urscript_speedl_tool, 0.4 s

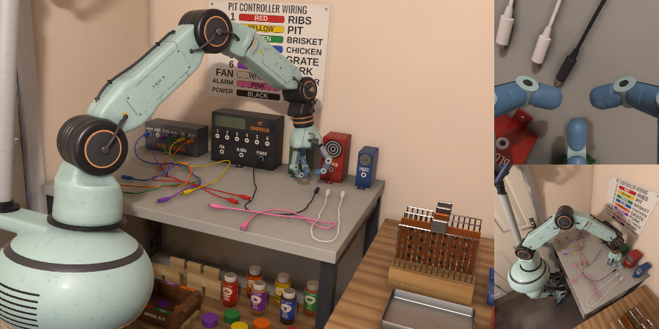R 201 483 1449, 18 98 -5, -93 19 32, 27, tips 0 -22 132, 19 10 132, -19 11 133. Base. Camera 529, 1 30 95, 100 -4 0

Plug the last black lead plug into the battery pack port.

speedl(in_tool([0.020, -0.031, 0.064, 0.01, 0.02, 0.00]), a=5)
rq_move(206)
set_thumb([0.000, 0.000, 0.000])
set_index([0.000, 0.000, 0.000])
set_middle([0.000, 0.000, 0.000])
set_base([0.000, 0.000, 0.000])
